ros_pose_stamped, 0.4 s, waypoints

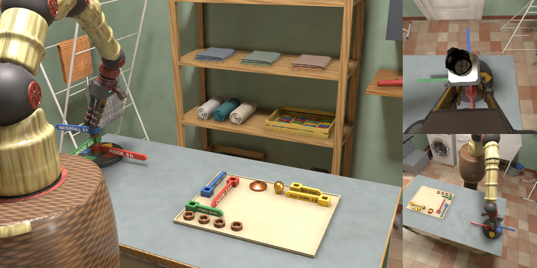R 796 162 975, 11 42 -90, 97 -26 0, 32. Base. Camera -784 -541 1619, 90 17 -39, 17 -99 -4
pose: {position: {x: 0.7959, y: 0.1620, z: 0.9747}, orientation: {x: -0.774, y: -0.594, z: -0.174, w: 0.136}}
gripper: {position: 0.0320}
base: {forward: 0.0000, left: 0.0000, turn_left: 0.000}

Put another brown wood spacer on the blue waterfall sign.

pose: {position: {x: 0.7959, y: 0.1620, z: 0.9687}, orientation: {x: -0.774, y: -0.594, z: -0.174, w: 0.136}}
gripper: {position: 0.0296}
base: {forward: 0.0000, left: -0.0004, turn_left: 0.000}
